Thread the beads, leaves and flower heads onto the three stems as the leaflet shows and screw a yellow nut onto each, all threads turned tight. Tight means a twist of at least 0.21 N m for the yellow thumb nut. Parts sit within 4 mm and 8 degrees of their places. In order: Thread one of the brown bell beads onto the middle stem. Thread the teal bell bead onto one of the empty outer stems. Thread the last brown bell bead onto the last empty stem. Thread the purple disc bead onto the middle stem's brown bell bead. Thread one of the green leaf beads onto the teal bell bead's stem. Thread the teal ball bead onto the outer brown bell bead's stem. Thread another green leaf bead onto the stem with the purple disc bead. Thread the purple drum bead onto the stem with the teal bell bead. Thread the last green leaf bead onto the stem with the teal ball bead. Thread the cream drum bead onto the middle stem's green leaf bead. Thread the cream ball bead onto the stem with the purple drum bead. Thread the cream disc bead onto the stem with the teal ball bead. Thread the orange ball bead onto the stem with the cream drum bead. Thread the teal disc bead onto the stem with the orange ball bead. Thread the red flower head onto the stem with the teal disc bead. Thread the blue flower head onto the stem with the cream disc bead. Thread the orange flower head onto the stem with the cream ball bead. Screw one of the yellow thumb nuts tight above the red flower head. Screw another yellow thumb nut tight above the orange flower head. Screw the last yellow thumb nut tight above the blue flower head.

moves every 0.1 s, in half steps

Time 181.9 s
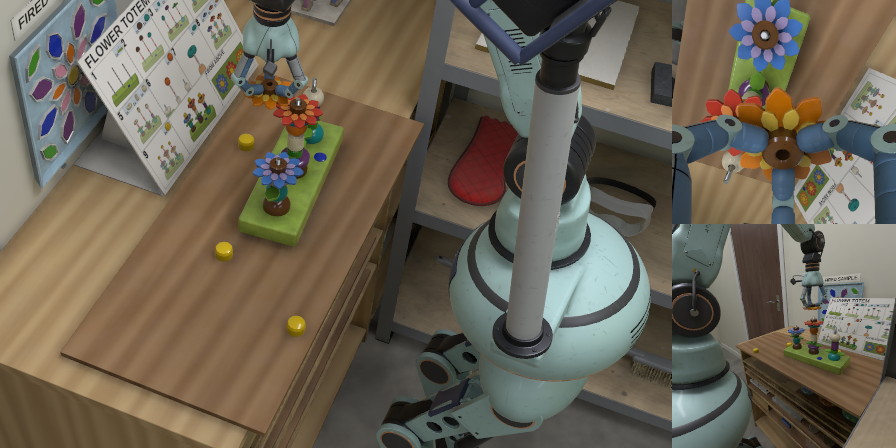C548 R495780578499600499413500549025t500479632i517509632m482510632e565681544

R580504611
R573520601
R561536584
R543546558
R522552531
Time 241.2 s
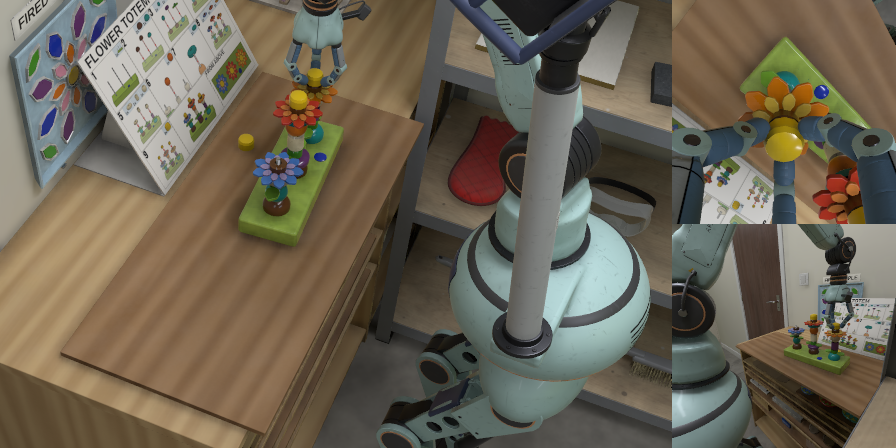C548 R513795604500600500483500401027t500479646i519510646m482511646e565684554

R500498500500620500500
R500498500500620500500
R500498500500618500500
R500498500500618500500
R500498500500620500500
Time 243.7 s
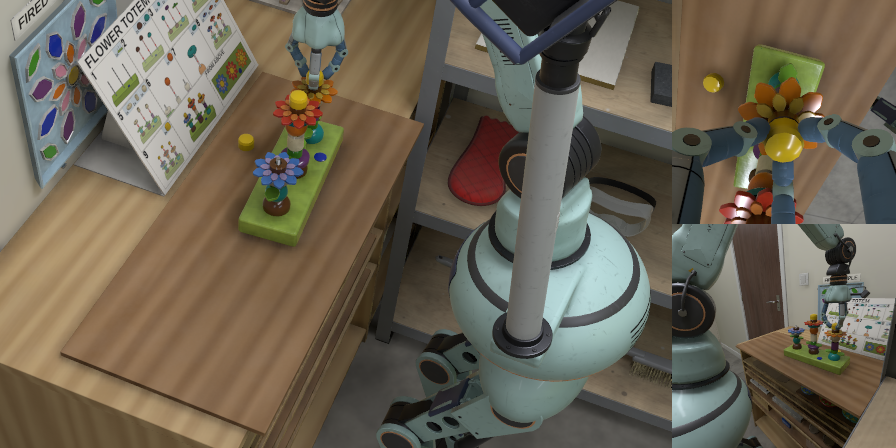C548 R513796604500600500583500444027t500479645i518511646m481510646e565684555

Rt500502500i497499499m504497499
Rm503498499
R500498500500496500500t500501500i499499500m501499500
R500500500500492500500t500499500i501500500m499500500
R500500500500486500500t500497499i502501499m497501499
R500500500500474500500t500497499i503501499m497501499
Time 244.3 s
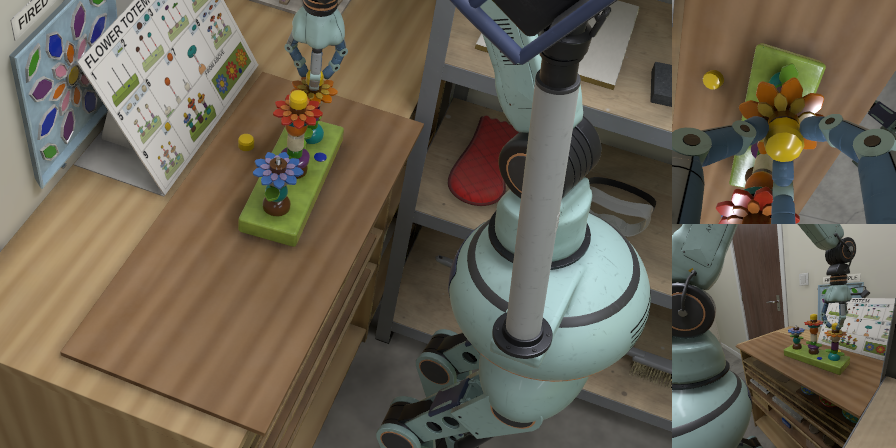C548 R513795604500600500586500449030t500477646i520512646m479511646e565684555

R500500500500438500500i502501500
R500500500500402500500m499501500
R500500500500384500500t500499501i502501501m499501501
R500500500498380501500t500498501m499502501
R500500500498382501500t500498501
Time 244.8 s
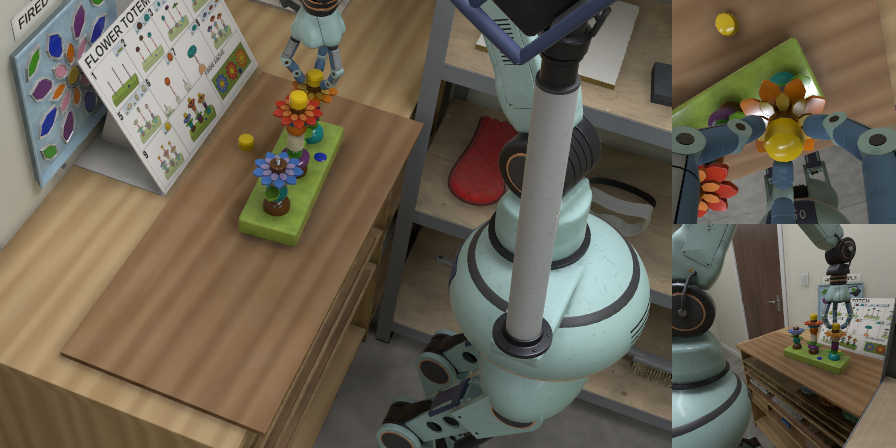C548 R513795604500600500594500533036t500474646i522513646m477513646e565684555

R500500500498382501500
R500500500500382500500
R500500500501382502500t500499500
R500500500498382501500
R500500500498382501500
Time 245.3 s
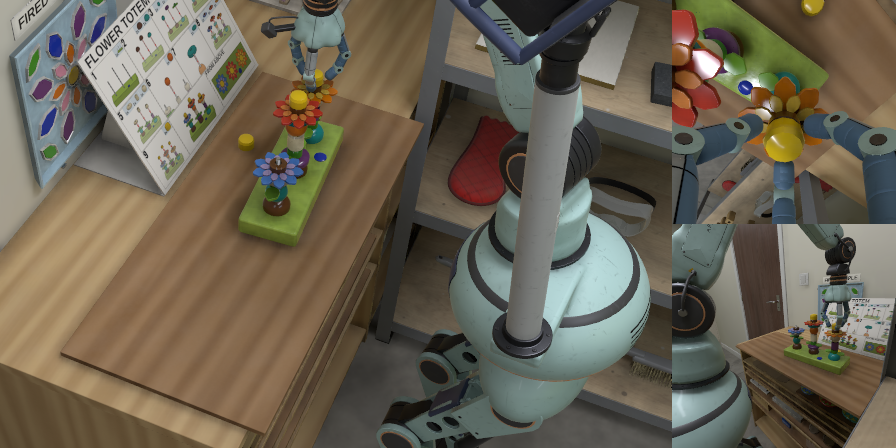C548 R513795604500600500523500597038t500473646i523513647m477513646e565684555

R500500500500380500500
R500500500500382500500
R500500500498380501500
R500500500498382501500
R500500500500382500500
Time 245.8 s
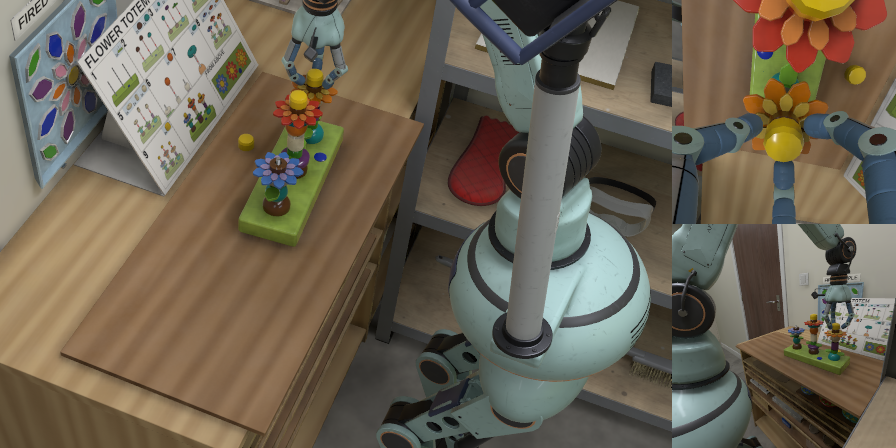C548 R513795604500600500416500554038t500472646i523513647m477513646e565684555

R500500500500380500500
R500500500500380500500
R500500500498380501500
R500500500498382501500
R500500500500382500500
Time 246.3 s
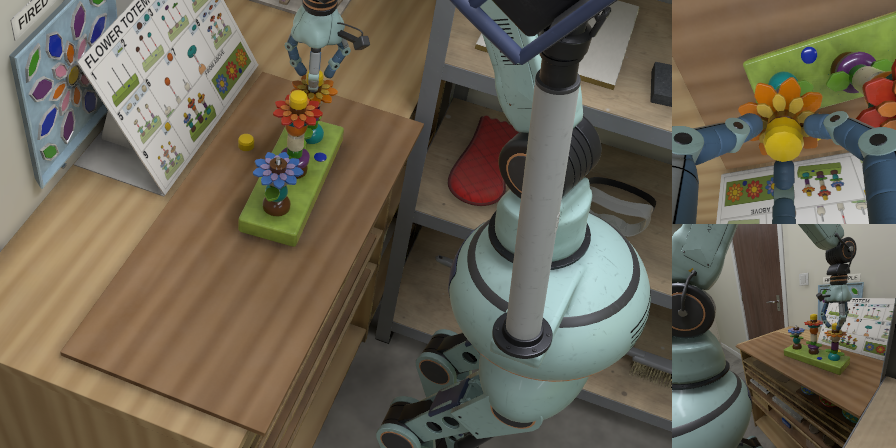C548 R513795604500600500415500447038t500472646i523513647m477513646e565684555

R500500500500380500500
R500500500500380500500
R500500500499382503500
R500500500498382501500
R500500500500380500500
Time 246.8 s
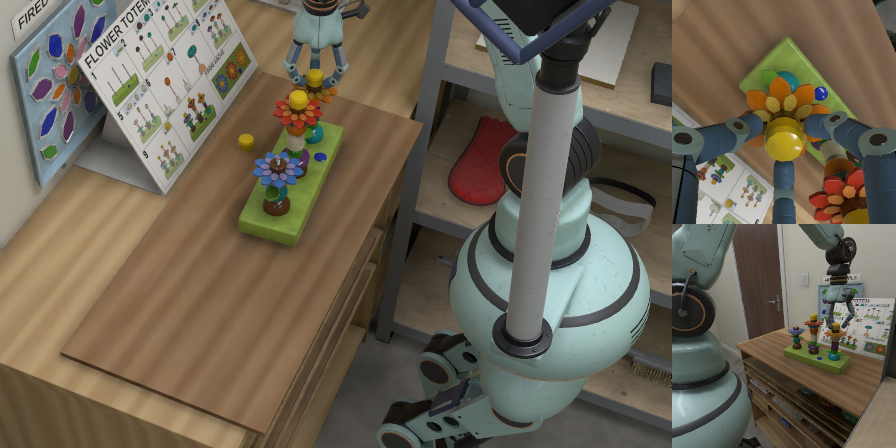C548 R513795604500600500510500401038t500472646i523513647m477513646e565684555

R500500500500388500500
R500500500500432500500
R500500500500476500500
hold
hold
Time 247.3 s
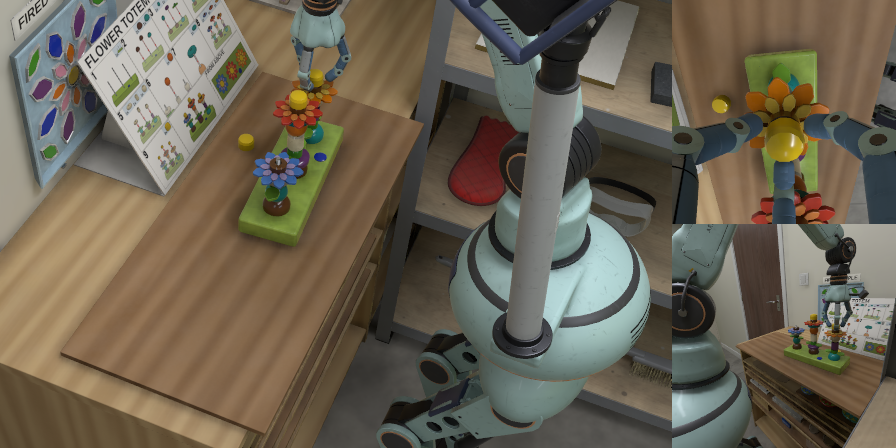C548 R513795604500600500560500420038t500472646i523513647m477513646e565684555

R500500500501504502500t500506500i495497500m505497500
R500500500500508500500t500512500i490494500m510494500
R500500500500514500500t500512500i490494500m510494500
R500500500500526500500t500501499i497498499m502499499
R499502498500562500500t500503497i493496495m505496496
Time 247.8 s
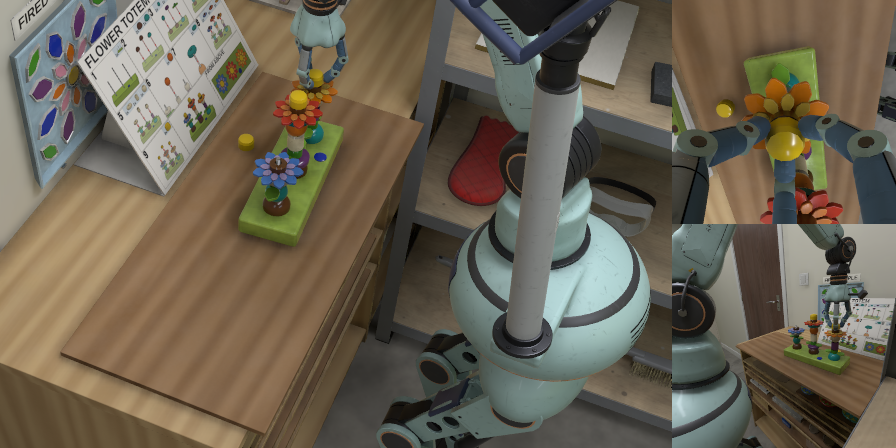C548 R513795604500600500550500414027t500479648i519510648m482511648e565684555

R499502498500598500500t500505496i491496494m506495495
R500500500500616500500
R500500500500618500500i492498496m505496497
R500498500500618500500i492498497
R500498500499620498500
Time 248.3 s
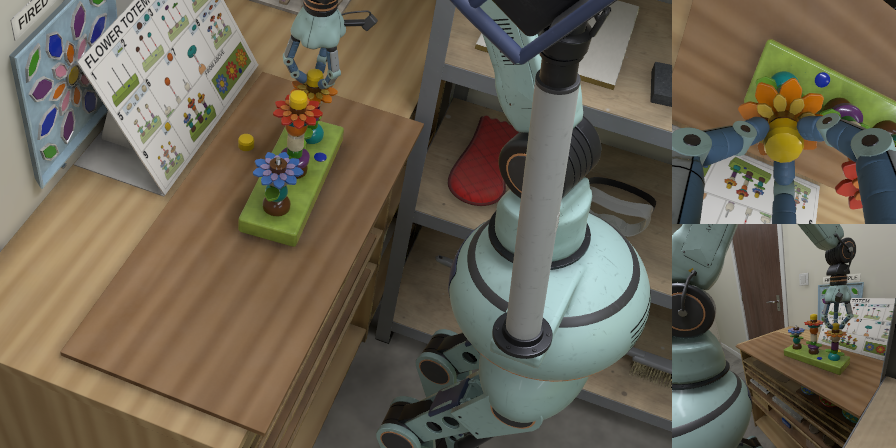C548 R513796604500600500451500413026t500478646i518510646m482511646e565684555

R498498501499618498500
R498498501502618499500
R500498500502620499500
R500498500500618500500
R500498500500618500500
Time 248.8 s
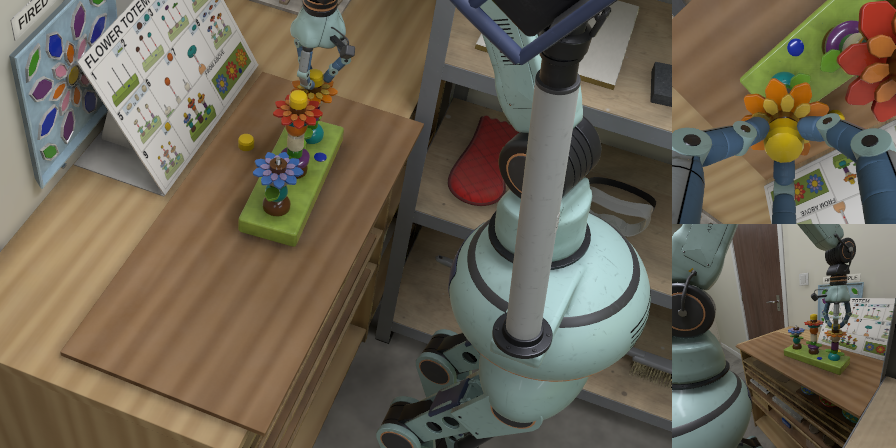C548 R513796604500600500400500505027t500478646i518510646m482511646e565684555

R500498500500620500500
R500498500500618500500
R500498500502618499500
R500498500502618499500
R500498500500620500500
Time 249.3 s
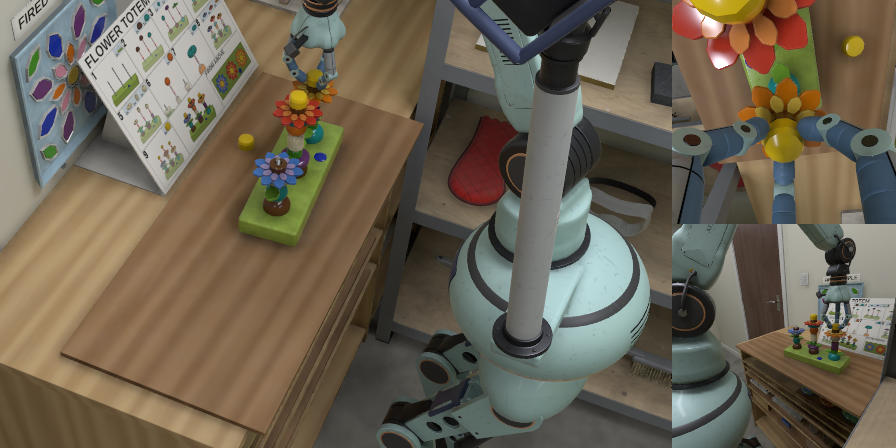C548 R513796604500600500461500592027t500478646i518510646m482511646e565684555

R500498500500620500500
R500498500500620500500
R500498500502618499500i492498497m505495498
R500498500502618499500
R500500500500618500500
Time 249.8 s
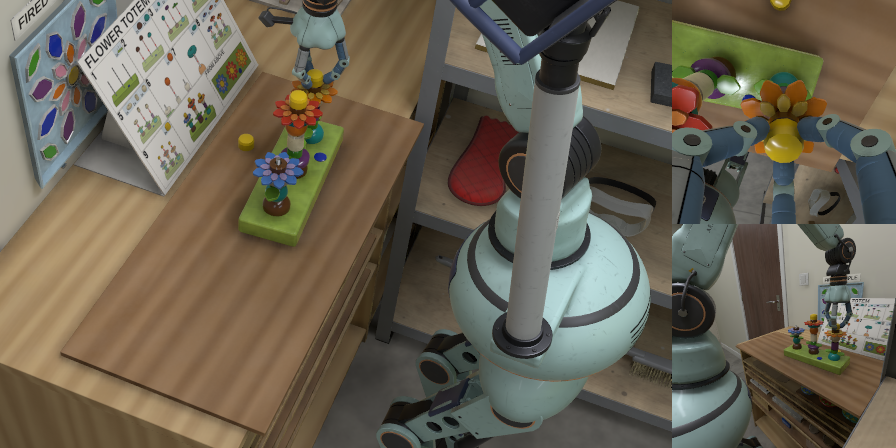C548 R513796604500600500566500575027t500478646i518510646m481511646e565684555

R500500500500620500500
R500498500499620498500
R499498498499620498500
R499500498502620499500
R501500497502610499500
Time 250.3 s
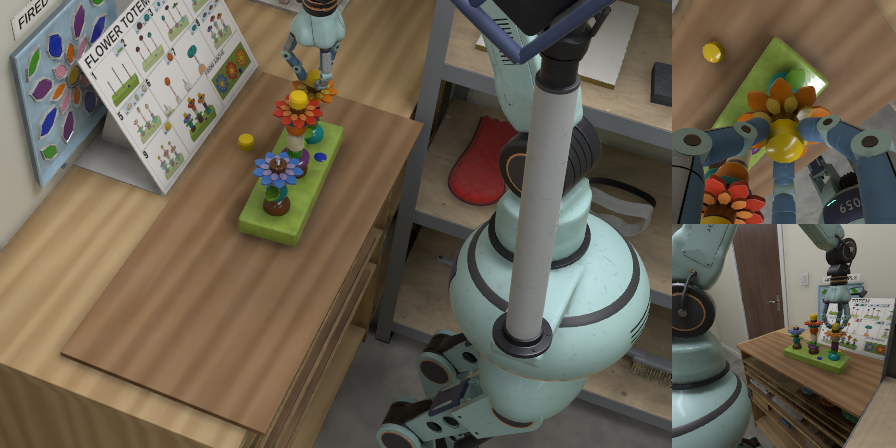C548 R513796604500600500596500472026t500479646i518511646m481511646e565684555

R499498498500568500500
R499498498500526500500
hold
hold
R500500500500494500500t500504499i494498498m504496498
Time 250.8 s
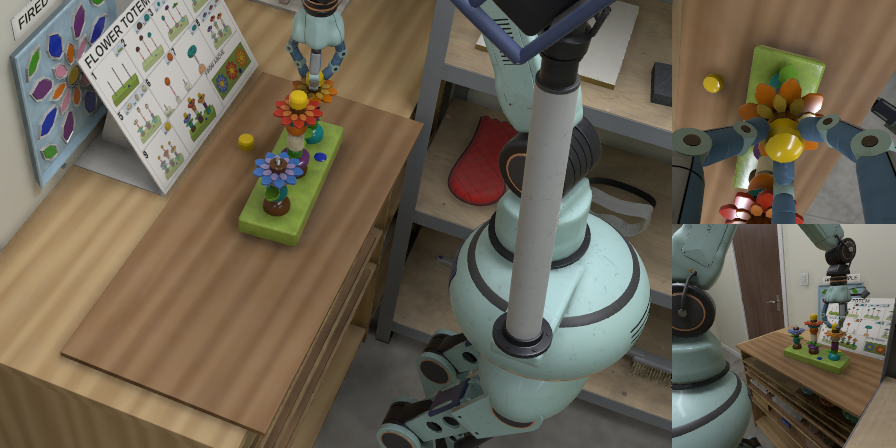C548 R513796604500600500583500444026t500479646i518510646m481510646e565684555

R500500500500490500500t500501499i498499499m501499499
R499498498500486500500t500499500i501500500m499501500
R499498498500474500500t500497500i503501500m497502500
R500500500500438500500t500496500i504502500m497502500
R500500500500402500500
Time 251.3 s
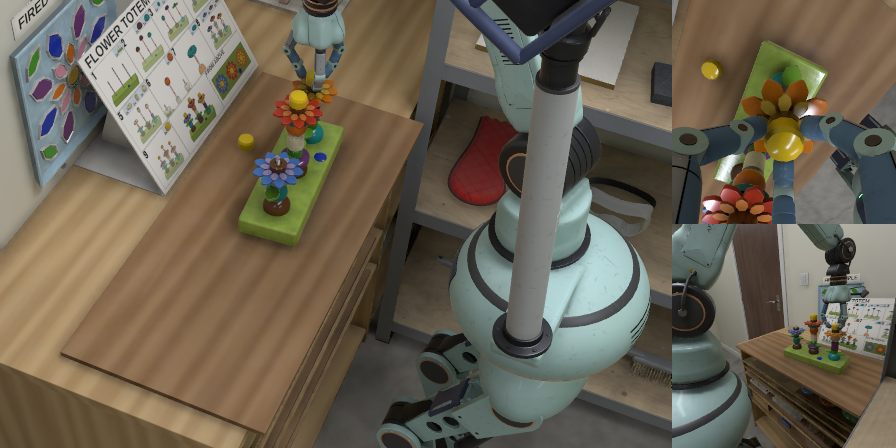C548 R513796604500600500595500469032t500475646i521512646m479512646e565684555

R500500500498386501500i503502500m498502500
R500500500498382501500
R500500500500380500500t500499500m499501500
R500500500500382500500
R500500500498382501500
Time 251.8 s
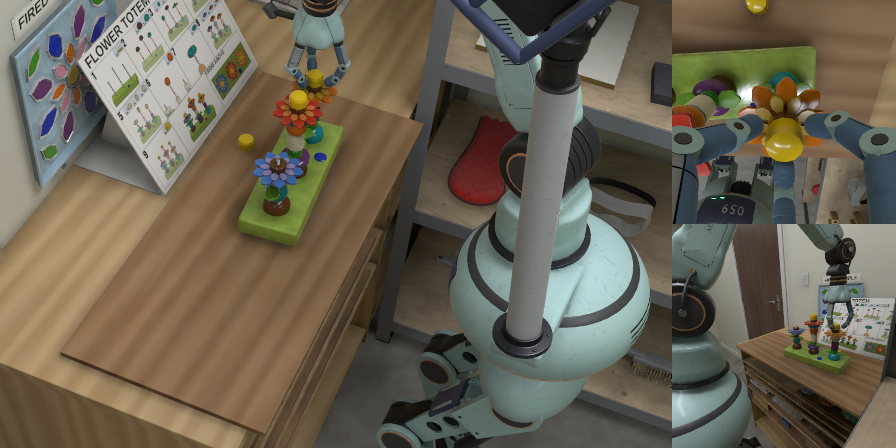C548 R513796604500600500570499571038t500473646i524514646m477514646e565684555

R500500500498382501500
R500500500498380501500
R500500500500382500500
R500500500501382502500
R500500500498382501500
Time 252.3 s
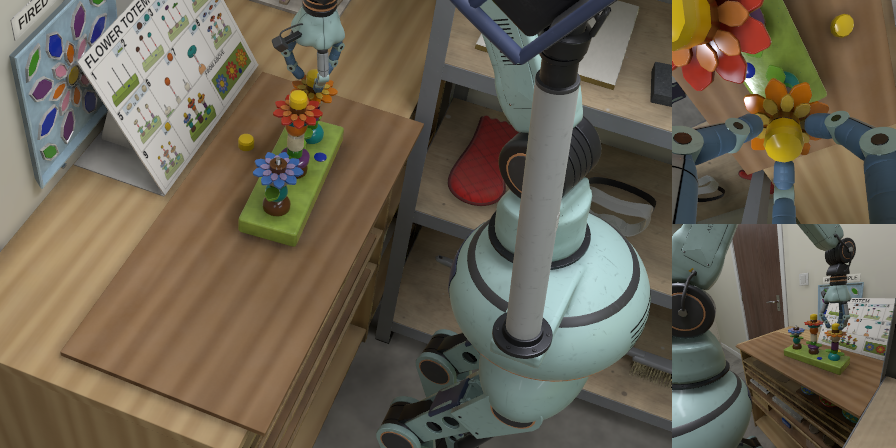C548 R513796604500600500467500594038t500473646i524514646m477514646e565684555

R500500500498380501500
R500500500500380500500
R500500500500380500500
R500500500500380500500
R500500500498380501500
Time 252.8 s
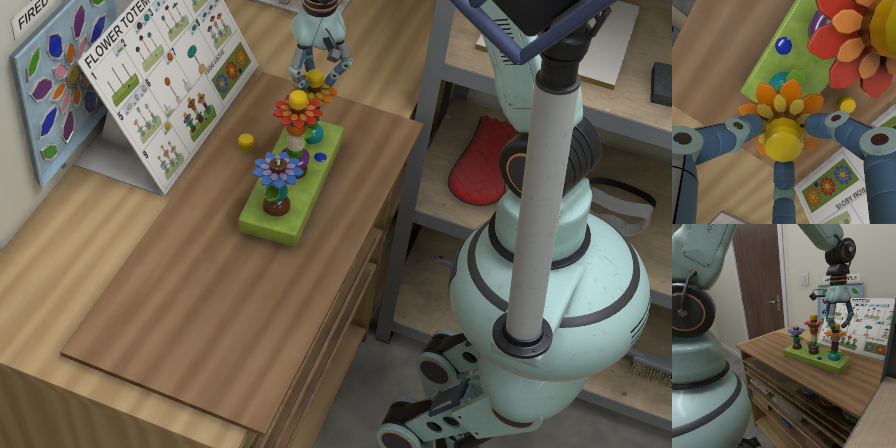C548 R513796604500600500401500511038t500473646i524514646m477514646e565684555

R500500500498382501500
R500500500500382500500
R500500500500382500500
R500500500500380500500
R500500500500382500500
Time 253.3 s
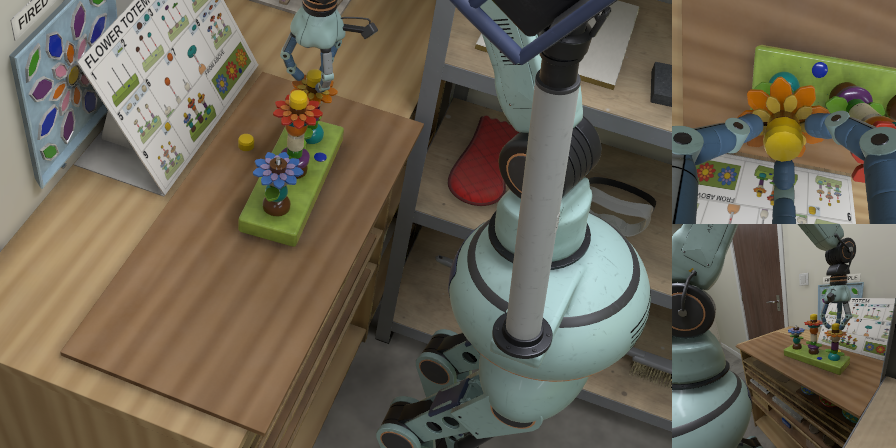C548 R513796604500600500447500415038t500473646i524514646m477514646e565684555

R500500500498382501500
R500500500498380501500
R500500500501382502500
R500500500501390502500
R500500500500430500500
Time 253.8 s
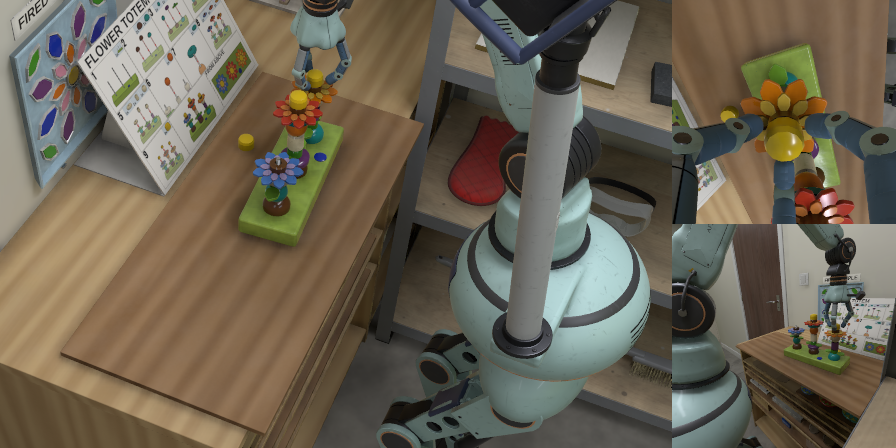C548 R513796604500600500551500414038t500473646i524514646m477514646e565684555

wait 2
R500500500500500500500
hold
Rt500505500i495497500m505497500
R500500500500504500500t500511500i490494500m510494500
R500500500500510500500t500511500i490494500m510494500
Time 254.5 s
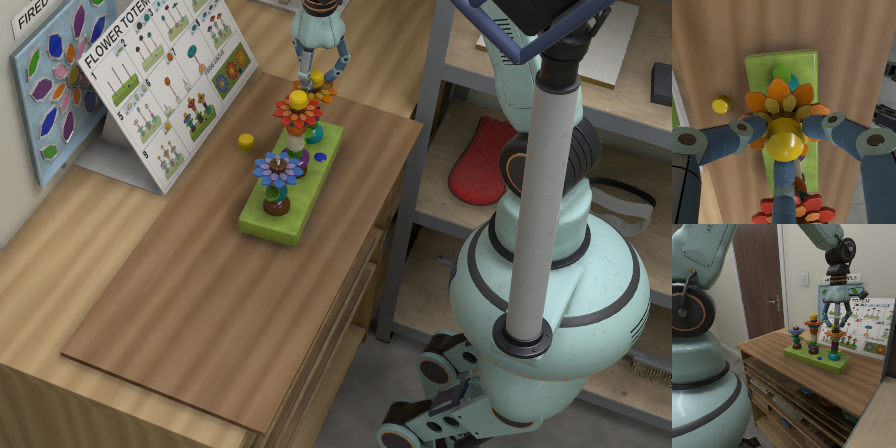C548 R513796604500600500560500420033t500475646i522512647m479512646e565684555

R500500500500514500500t500499500i499499499m501499499
R500502500500524500500t500501498i495497496m505497496
R500502500500562500500t500504497i492496495m507495495
R500500500500600500500i492497496m506495496
R500498500500616500500i493498497
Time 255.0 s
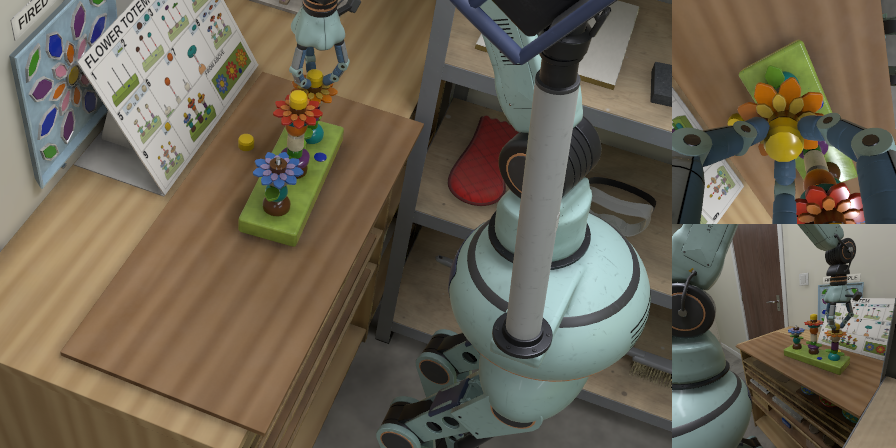C548 R513796604500600500517500401027t500478646i519510646m482511646e565684555

R500498500502618499500m505495497
R500498500502618499500
R500498500500618500500
R500498500500618500500
R500498500500618500500
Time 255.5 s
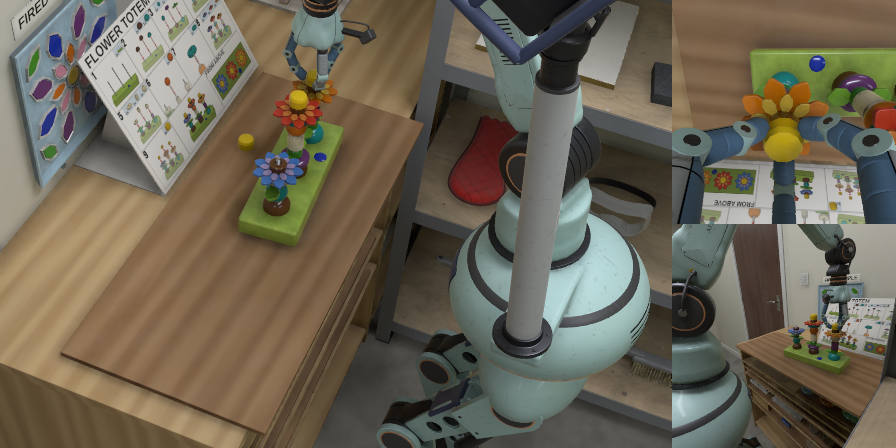C548 R513796604500600500419500442027t500478646i519510646m481511646e565684555

R500498500500620500500
R500498500500620500500
R500500500499618498500
R500498500500618500500
R500498500500620500500
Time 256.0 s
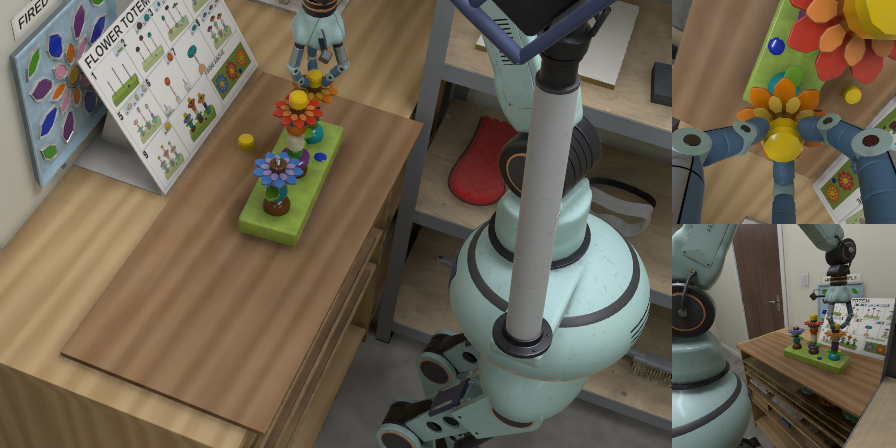C548 R513796604500600500412500548027t500478646i518510646m481511646e565684555

R500498500500620500500
R500498500500618500500
R499498498502620499500
R499498498502620499500
R500500500500618500500
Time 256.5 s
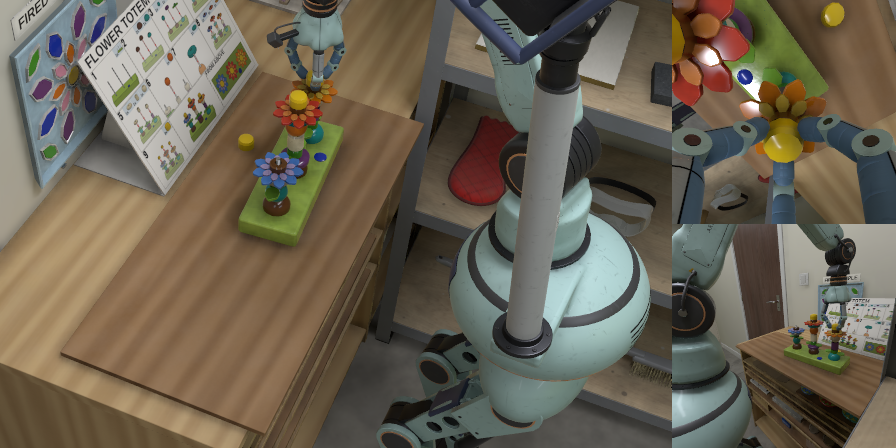C548 R513796604500600501506499600027t500479646i518510646m481511646e565684555

R500498500500618500500
R499498498500618500500
R499500498500618500500
R500498500500618500500t500504498i494498498m506494497
R500498500502620499500
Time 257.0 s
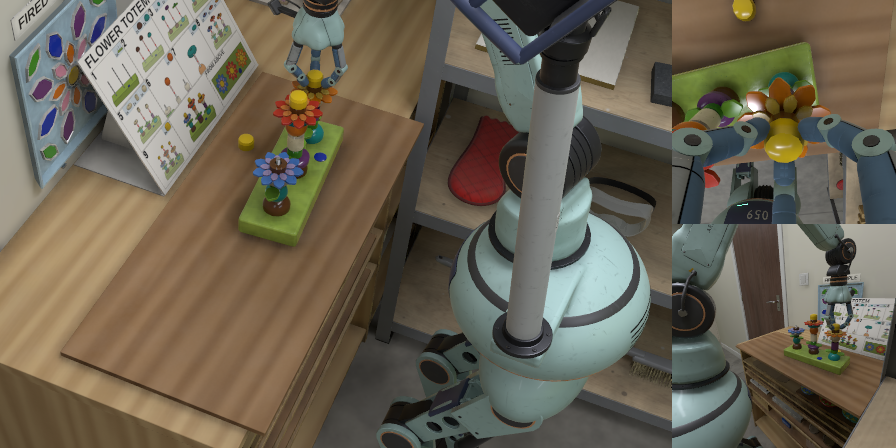C548 R513796604500600500592500538027t500479646i518511646m481511646e565684555

R500500500501618497500
R500498500500618500500
R498498501500610500500
R500498500500570500500
hold
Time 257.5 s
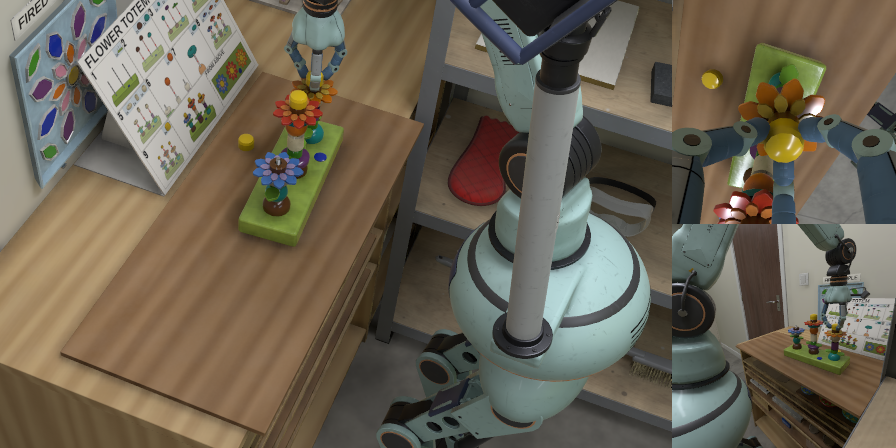C548 R513796604500600500584500446027t500479646i518511646m481511646e565684555

Rt500503499i496498498m505496498
Rt500502499i497499499m504497499
R498498501500500500500
Rm504496498
R500500500500498500500t500501499i498499499m502498499
R500500500500494500500t500500501i500499500m500499500
R500500500500490500500t500498500i502501500m498501500
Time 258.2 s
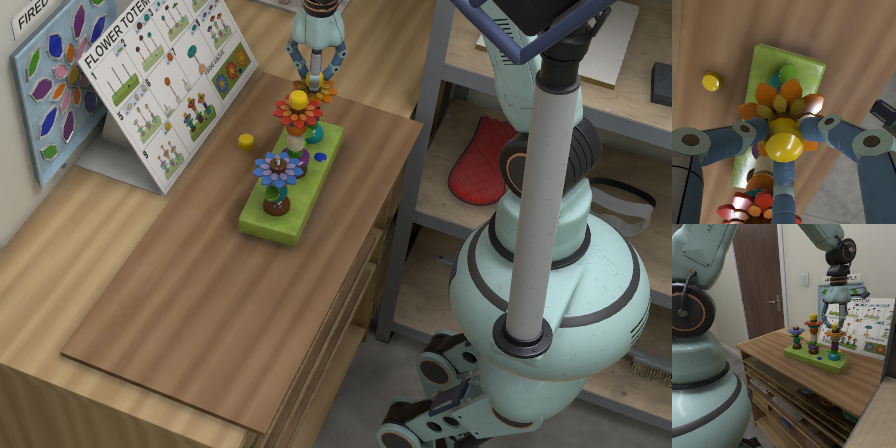C548 R513796604500600500585500447028t500478646i519511646m480511646e565684555

R500500500500484500500t500496500i503502500m497502500
R500500500500458500500
R500500500500418500500t500498500i502501500m498501500
R500500500500392500500t500499500i502501500m498501500
R499500498500384500500t500499500
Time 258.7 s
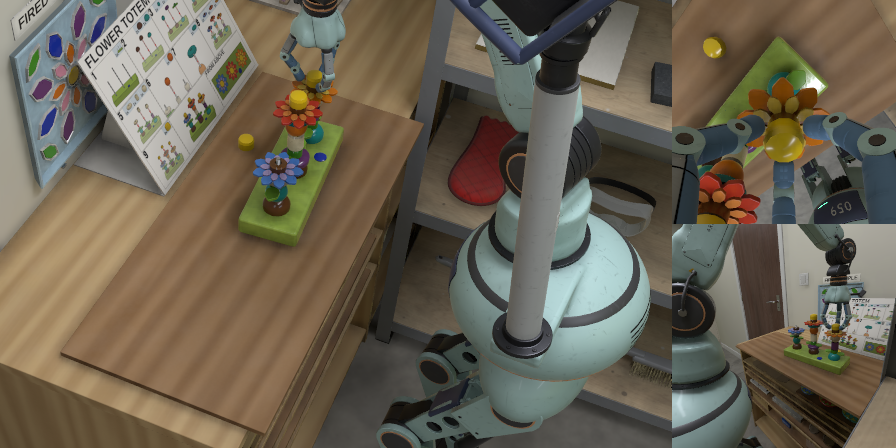C548 R513796604500600500600500500036t500474646i522513646m477513647e565684555

R499500498498382501500
R500500500498380501500t500499501i501500500
R501500502499382503500
R500500500499382503500
R500500500500382500500
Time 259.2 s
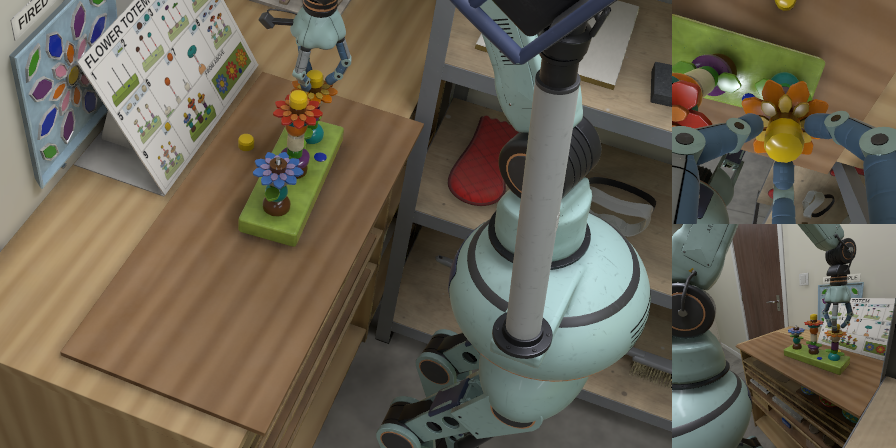C548 R513796604500600500543500590038t500473647i523514646m476513647e565684555

R500500500500382500500
R500500500500382500500
R500500500500382500500
R500500500498382501500
R500500500498382501500
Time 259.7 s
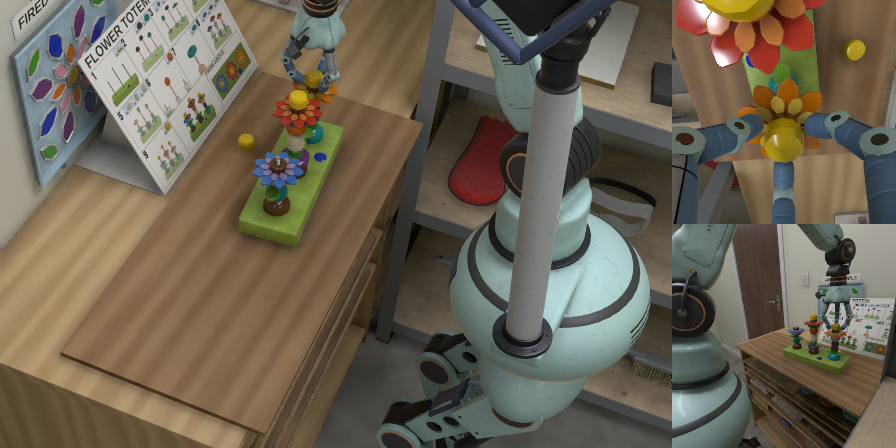C548 R513796604500600500438500579038t500473647i523514646m476513647e565684555

R500500500500382500500
R500500500500380500500
R500500500498380501500
R500500500498382501500
R500500500500382500500
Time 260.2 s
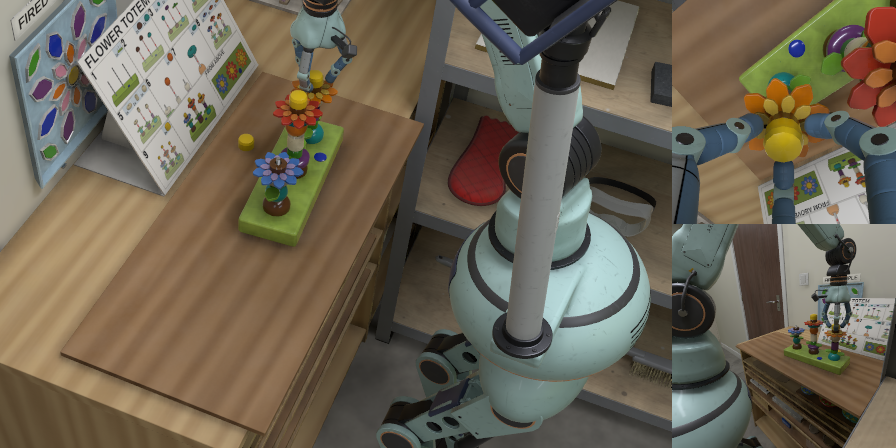C548 R513796604500600500402500479038t500473647i523514646m476513647e565684555

R500500500500382500500
R500500500500382500500
R500500500501382502500
R500500500499382503500
R500500500500382500500
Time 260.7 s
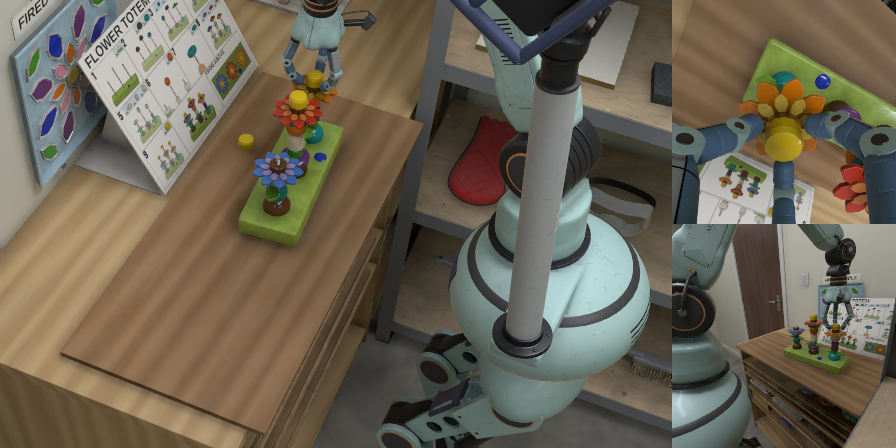C548 R513796604500600500476500403038t500473647i523514646m476513647e565684555

R500500500500382500500
R500500500500382500500
R500500500500408500500
R500500500500456500500
hold
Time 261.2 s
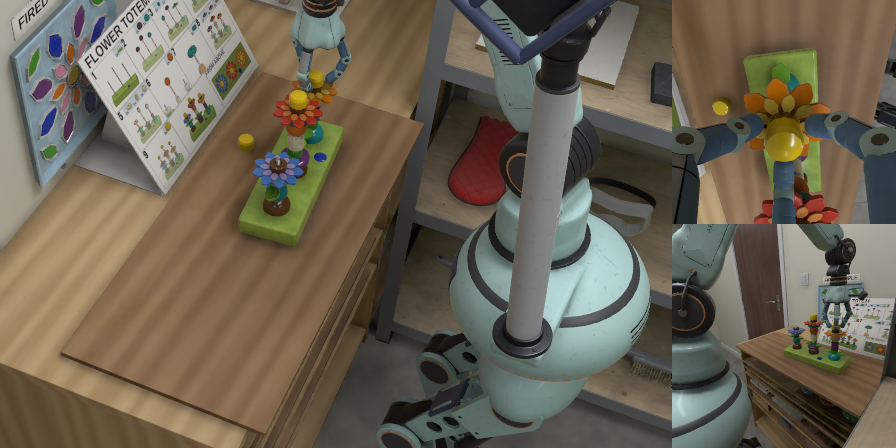C548 R513796604500600500559500419038t500473647i523514646m476513647e565684555

hold
R500500500500506500500t500506500i496498500m504498500
R500500500500510500500
R500500500500514500500t500506500i496498500m504498500
R500500500500526500500t500501500i496498500m504498500
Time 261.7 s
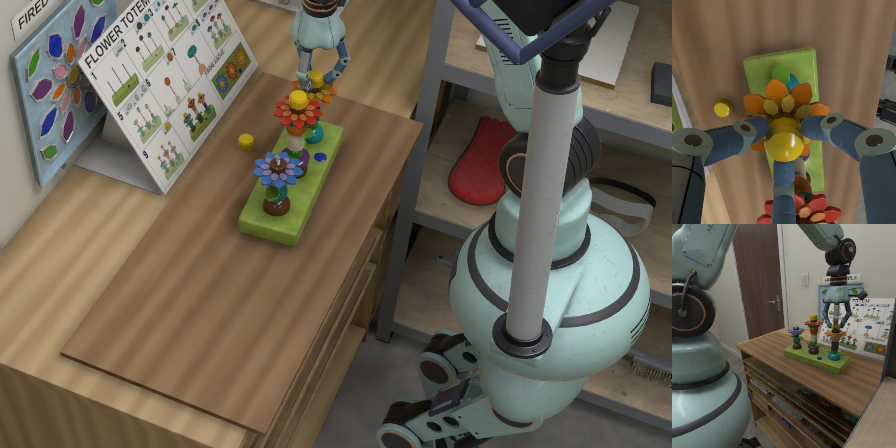C548 R513796604500600500554500416030t500478647i520512646m480512647e565684555

R500500500500562500500i496498500m504498500
R500500500500598500500i500501500m504497500
R500500500500616500500t500507497i493497497m506496497
R500500500500616500500t500516493i482491490m517490490
R500500500501618497500t500523488i472485482m526484482
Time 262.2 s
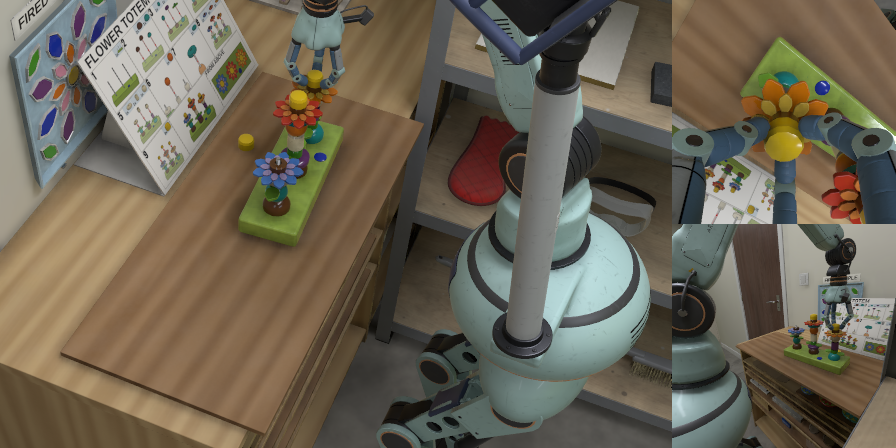C548 R513796604500600500482500402027t500479647i520510647m483511647e565684555

R500500500501618497500t500524487i471484481m527483481
R500500500500620500500t500523488i472485482
R500498500500620500500m525482482
R500498500500620500500
R499498498502618499500
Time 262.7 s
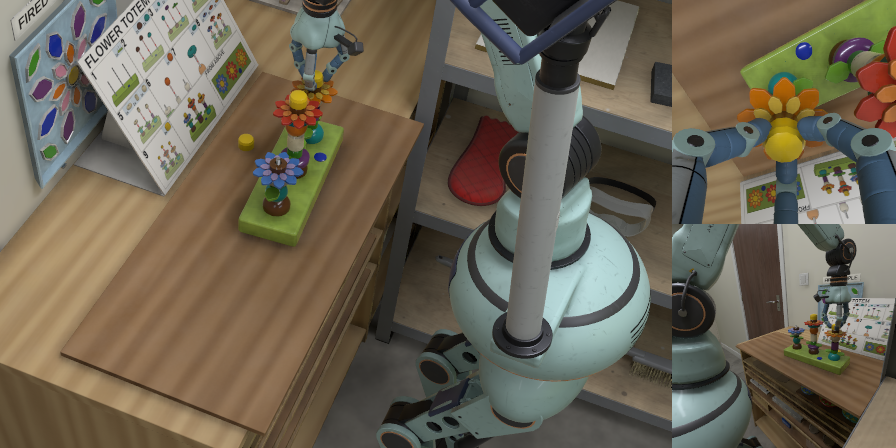C548 R513796604500600500401500484024t500480646i519510646m485512646e564684555

R499498498502618499500
R500498500500620500500
R500498500500620500500
R499498498500618500500t500521490i474488485m521482485
R499498498500618500500t500518492i477491488m516483489
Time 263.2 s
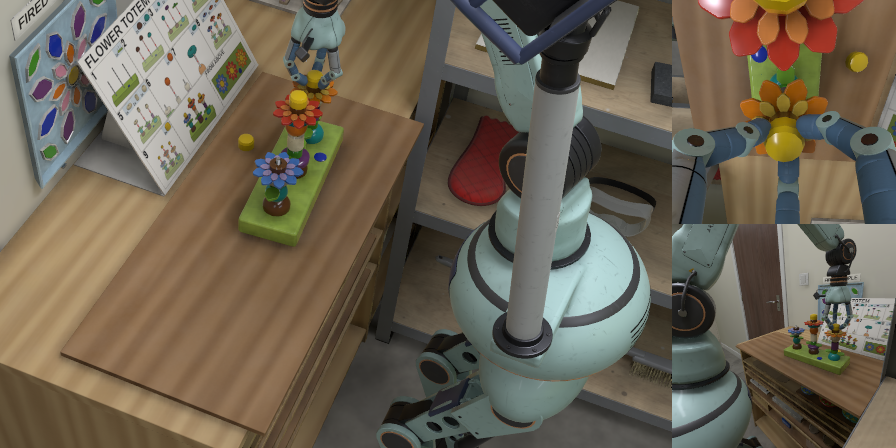C548 R513796604500600500442500582024t500480646i520508646m486513646e565684555

R497498499500620500500t500520490i474490485m518481486
R497498499502622499500t500522489i470490483m519478484
R497498499502616499500t500523488i468491482m519475483
R498500501500490500500t500523487i466494481m516473483
Ri465496481m514471483
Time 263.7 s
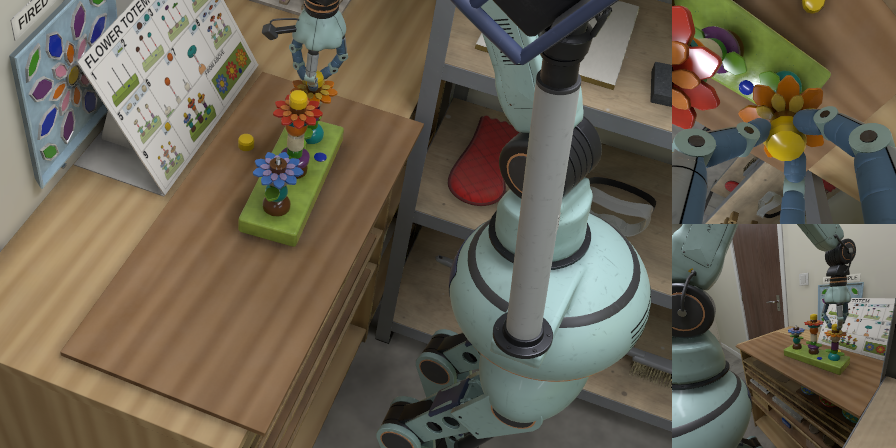C548 R513796604500600500511500599024t500480646i521506646m489515645e565684555

Rm515472483
R502500499i469492482m519474482
R502500499
Rt500520489i473492485m517476485
Rt500509496i488497495m508491495
Rt500499500i500501500m499500500
Rt500497500i502502500m498501500
Rt500496500i503503500m496502500
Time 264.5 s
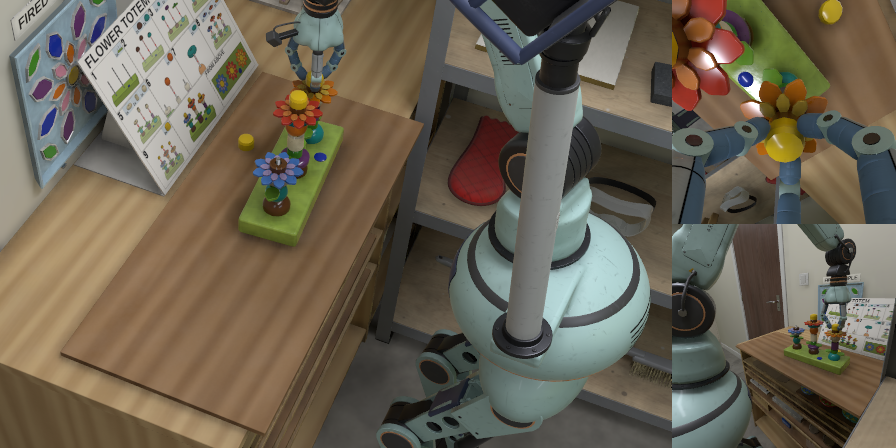C548 R513796604500600500501500600028t500478646i521509646m485515646e565684555

Rt500492500i505505500m491502500
Ri506506500m490501500
Ri503504500m493499500
R500498500
R500488500
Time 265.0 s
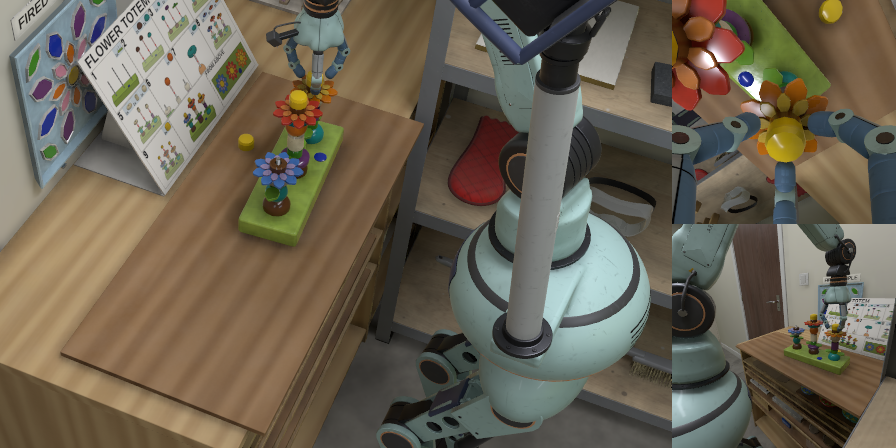C548 R513796604500600500501500600043t500470646i526515646m475515646e565684555

R498472501
R490454501500498500500
R480440502500492500500
R459450502500468500500
R440472504500442500500
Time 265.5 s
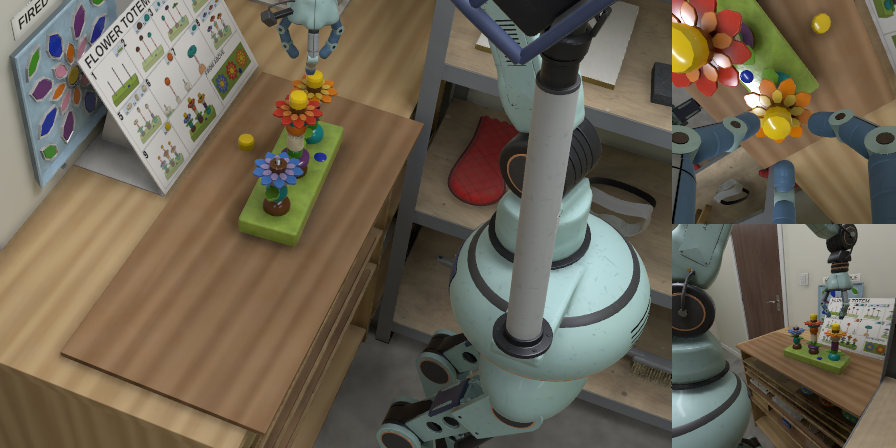C548 R509785604500600500490500600044t500470646i526515646m475515646e566683553

R430504505498424501500
R428532505498414501500
R435562506500410500500
R442584503501412502500
R451598503501416502500
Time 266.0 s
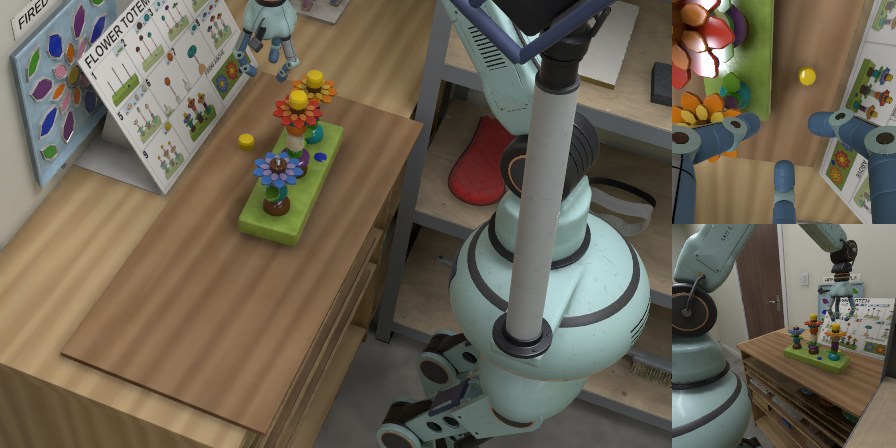C548 R492793605501600500428501569044t500470646i526515646m475515646e552693559

R459604502501422502500
R470604503501446502500
R478600503501474502500
R487582500i499500501m500500501
R496558499501498502500
